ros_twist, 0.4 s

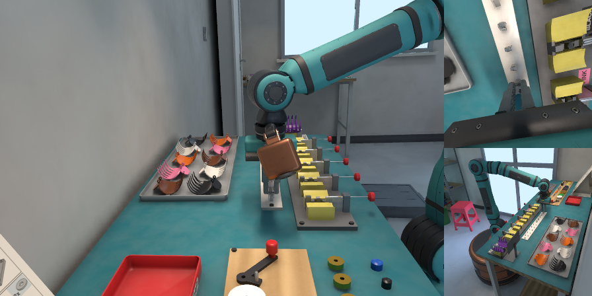R 504 -82 40, 0 0 -100, -91 41 0, 12. Camera 826 580 365, -29 -91 -29, -95 32 -5

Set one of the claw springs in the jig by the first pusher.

twist: {linear: {x: 0.000, y: 0.000, z: 0.019}, angular: {x: 0.00, y: 0.00, z: 0.00}}
gripper: {position: 0.010}
